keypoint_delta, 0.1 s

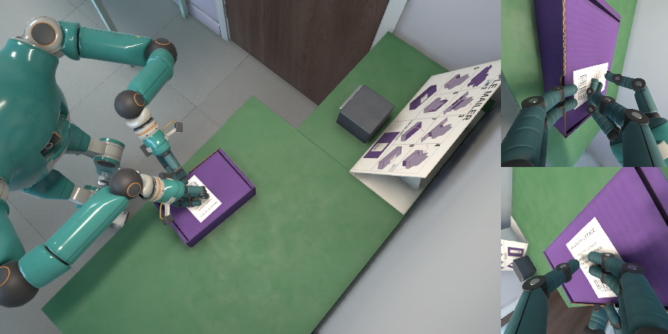R -178 1066 281, 57 81 8, -81 58 -11, 12, tips 0 -16 145, 12 13 146, -12 14 146. L -228 1056 335, 46 65 -61, 44 -76 -48, 20, tips 0 19 145, 12 -18 147, -12 -18 146. Base. Camera 1159, -4 95 32, 100 4 0

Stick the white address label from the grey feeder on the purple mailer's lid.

R501504500504497501493504499t500500500i500507503m500505502 L500488509497505502501498498t500499500i500500500m500500500 B500500500
